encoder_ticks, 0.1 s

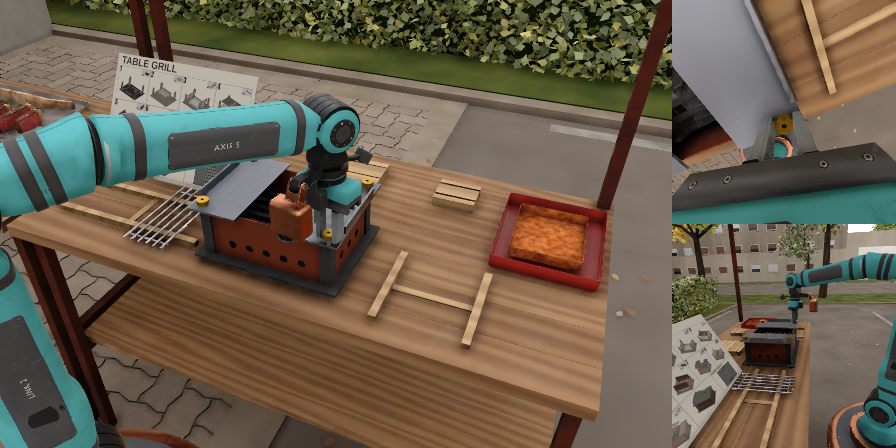R joints 17 -8 107 0 81 159, 555 -148 147, 0 0 -100, 7 -100 0, 25. Base. Camera -106 -711 796, 62 52 -59, 64 -77 0
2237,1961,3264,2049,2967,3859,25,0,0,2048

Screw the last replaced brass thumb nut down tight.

2237,1961,3264,2049,2968,3865,36,0,0,2048
